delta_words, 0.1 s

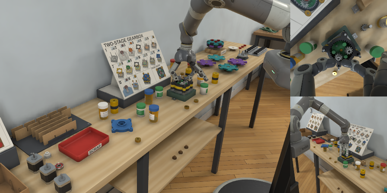R 213 544 1330, -3 100 -1, 98 3 21, 13, tips 0 -19 158, 30 124 158, 0 17 160, -30 124 157. Base. Camera 647, 1 44 90, 100 -1 0

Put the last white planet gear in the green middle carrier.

R up 42 tipright 1 open 1t500500500i500501500m500500500r500501499
